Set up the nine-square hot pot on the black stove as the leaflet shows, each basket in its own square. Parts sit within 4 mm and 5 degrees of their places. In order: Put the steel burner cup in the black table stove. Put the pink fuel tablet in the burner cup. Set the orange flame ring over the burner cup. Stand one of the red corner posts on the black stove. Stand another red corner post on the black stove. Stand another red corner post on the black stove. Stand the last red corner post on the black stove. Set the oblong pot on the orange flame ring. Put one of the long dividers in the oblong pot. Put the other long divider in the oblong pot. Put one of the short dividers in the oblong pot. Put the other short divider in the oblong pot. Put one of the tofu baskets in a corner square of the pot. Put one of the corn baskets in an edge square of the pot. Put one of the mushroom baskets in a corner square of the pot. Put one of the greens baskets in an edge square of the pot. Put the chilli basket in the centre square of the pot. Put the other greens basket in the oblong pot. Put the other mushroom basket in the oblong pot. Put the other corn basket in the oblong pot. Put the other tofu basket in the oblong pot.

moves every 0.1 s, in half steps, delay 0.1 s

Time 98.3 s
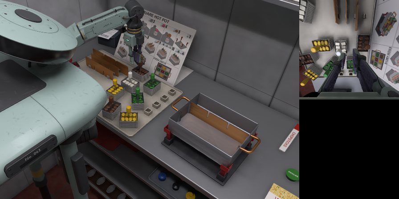C542 R485696544500600499563500577020e411659499

R404516608e495514504
R404518608e506518509
R409518602e516514512
R416522597503498502500e526512515
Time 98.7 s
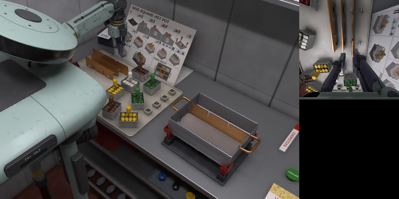C542 R465699566501600499563500578020e410661499

R444534565
R473546533
R494534511
hold
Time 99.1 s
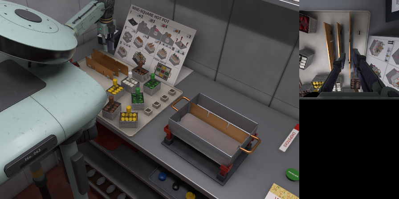C542 R452706580500600500562500578020e413665501

R502500501
R502500501
R502504501
R500520500
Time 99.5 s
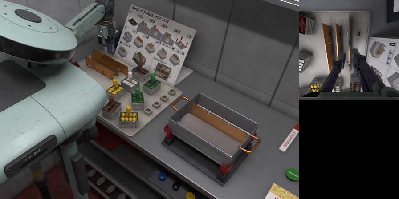C542 R451708581500600500562500578020e412666502

R497538500
R499552502
R500554500e489524502
R500552500e490520500
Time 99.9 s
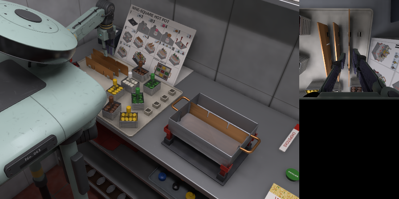C542 R451714581500600500563500578020e411670502

R500538500
R500522500
R500508500
R500500500
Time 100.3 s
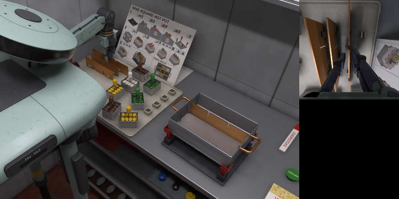C542 R451723581500600500562500578020e409673502

hold
R500498500500500500480
hold
hold
hold
